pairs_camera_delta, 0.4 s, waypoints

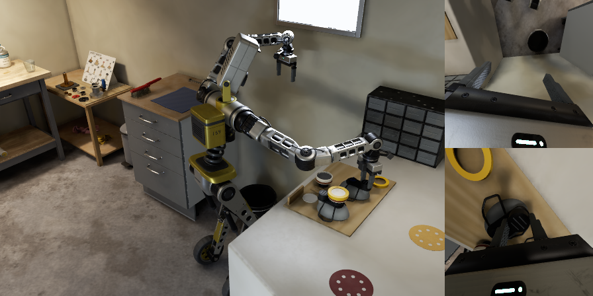R 638 154 1822, 4 87 50, 31 47 -83, 41. L 341 -386 2212, 4 86 50, -51 -42 75, 110. Base. Camera 1160, -4 -86 -50

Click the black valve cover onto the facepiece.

R: position x=+0 y=-2 z=+0 rotation rx=+0.1 ry=+0.0 rz=+0.0 grip=-10 | L: position x=+0 y=+0 z=+0
